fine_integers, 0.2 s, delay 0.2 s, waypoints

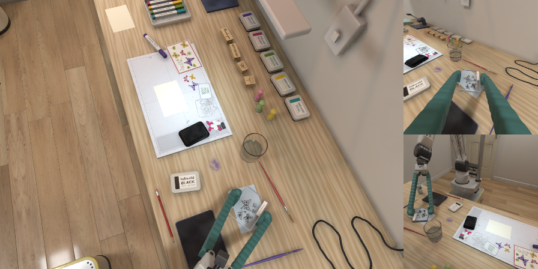R 935 176 33, 66 41 -63, 52 -85 0, 86. Camera 702 128 899, 19 35 -92, 94 -34 6
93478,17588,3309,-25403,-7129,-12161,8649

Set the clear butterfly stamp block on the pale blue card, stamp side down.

93563,17581,3098,-25413,-7178,-12238,10370
